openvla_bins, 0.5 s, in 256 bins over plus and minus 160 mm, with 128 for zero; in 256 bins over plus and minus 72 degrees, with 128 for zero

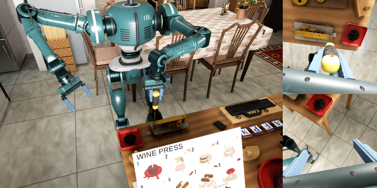R -305 42 993, 46 82 33, -48 55 -68, 110. L 66 19 910, 0 79 62, -98 12 -15, 33. Base. Camera 816, -1 -79 -61

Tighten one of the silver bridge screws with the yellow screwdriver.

128 128 128 128 128 128 255 127 121 123 128 118 119 0 128 128 128
